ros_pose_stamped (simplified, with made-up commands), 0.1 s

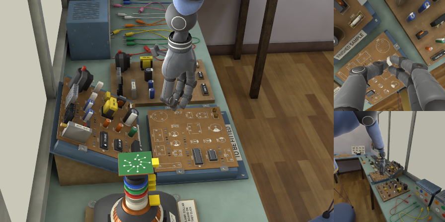R 727 14 854, 0 -1 -100, -44 -90 1, 0, tips 0 -13 176, 15 12 178, -15 8 177. Base. Camera 623 947 1591, 11 -76 -64, -99 -16 3
pose: {position: {x: 0.7272, y: 0.0143, z: 0.8537}, orientation: {x: 0.974, y: -0.226, z: 0.001, w: 0.004}}
gripper: {position: 0.0003}
thumb: {thumb_x: 0.0000, thumb_y: -0.0133, thumb_z: 0.1764}
index: {index_x: 0.0152, index_y: 0.0116, index_z: 0.1785}
middle: {middle_x: -0.0152, middle_y: 0.0076, middle_z: 0.1774}
base: {forward: 0.0000, left: 0.0000, turn_left: 0.000}

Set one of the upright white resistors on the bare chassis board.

pose: {position: {x: 0.7189, y: 0.0454, z: 0.8476}, orientation: {x: 0.988, y: -0.154, z: 0.000, w: 0.000}}
gripper: {position: 0.0000}
thumb: {thumb_x: 0.0000, thumb_y: -0.0108, thumb_z: 0.1756}
index: {index_x: 0.0152, index_y: 0.0070, index_z: 0.1775}
middle: {middle_x: -0.0152, middle_y: 0.0069, middle_z: 0.1778}
base: {forward: 0.0000, left: 0.0001, turn_left: 0.000}
